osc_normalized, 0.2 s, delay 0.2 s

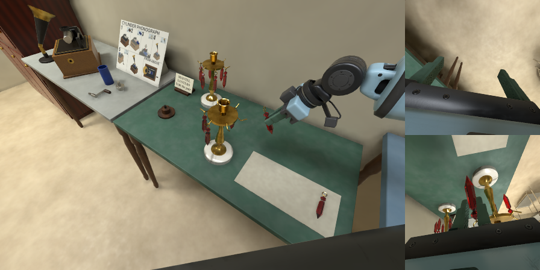R 535 -283 217, 32 39 -86, -76 65 1, 16. L 399 420 329, 0 0 -100, 0 100 0, 110. Base. Camera 175 -12 586, 66 -10 -75, -15 -99 0

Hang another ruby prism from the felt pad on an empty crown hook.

[0.035, 0.025, 0.038, 0.049, -0.028, 0.080, 0.78, 0.000, 0.000, 0.000, 0.000, 0.000, 0.000, -1.00, 0.000, 0.000, 0.000]
